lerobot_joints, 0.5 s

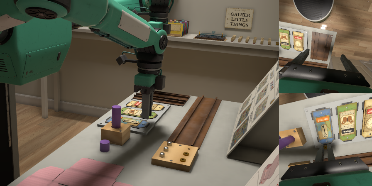R joints 109 27 -116 108 -79 69 -105, 530 -88 45, 0 -1 -100, 1 100 -1, 13. L joints 103 59 -90 126 102 -95 67, 450 250 154, 0 -1 -100, 1 100 -1, 110. Torso joints 519. Base. Camera 814 -1004 393, -31 91 -29, 94 33 5
{"right_j1.pos": 108.8, "right_j2.pos": 27.3, "right_j3.pos": -116.0, "right_j4.pos": 108.1, "right_j5.pos": -79.0, "right_j6.pos": 69.3, "right_j7.pos": -104.6, "right_grip.pos": 12, "left_j1.pos": 102.9, "left_j2.pos": 58.9, "left_j3.pos": -89.5, "left_j4.pos": 126.0, "left_j5.pos": 102.0, "left_j6.pos": -95.0, "left_j7.pos": 67.0, "left_grip.pos": 100, "t1.pos": 519.0, "forward.pos": 0.0, "left.pos": 0.0, "turn_left.pos": 0.0}

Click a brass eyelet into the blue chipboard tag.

{"right_j1.pos": 108.6, "right_j2.pos": 26.8, "right_j3.pos": -115.8, "right_j4.pos": 109.2, "right_j5.pos": -79.2, "right_j6.pos": 69.0, "right_j7.pos": -103.0, "right_grip.pos": 0, "left_j1.pos": 103.5, "left_j2.pos": 64.4, "left_j3.pos": -88.2, "left_j4.pos": 124.7, "left_j5.pos": 102.5, "left_j6.pos": -98.1, "left_j7.pos": 60.6, "left_grip.pos": 100, "t1.pos": 519.0, "forward.pos": 0.1, "left.pos": 0.0, "turn_left.pos": 0.0}
